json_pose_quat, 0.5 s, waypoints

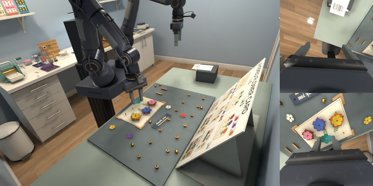R 351 -309 74, 1 1 -100, -65 -76 -1, 35. L 469 162 228, 0 0 -100, 0 -100 0, 110. Base. Camera 653 -888 522, -37 76 -53, 92 36 -13
{"right": {"position": [0.351, -0.309, 0.074], "rotation": [0.004, -0.938, 0.348, -0.002], "gripper": 0.035}, "left": {"position": [0.469, 0.162, 0.228], "rotation": [0.000, -1.000, 0.000, 0.001], "gripper": 0.110}, "base": [0.000, 0.000, 0.000]}

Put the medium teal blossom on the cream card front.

{"right": {"position": [0.300, -0.363, 0.053], "rotation": [0.002, -0.921, 0.389, 0.000], "gripper": 0.033}, "left": {"rotation": [0.001, -1.000, 0.000, 0.000]}}
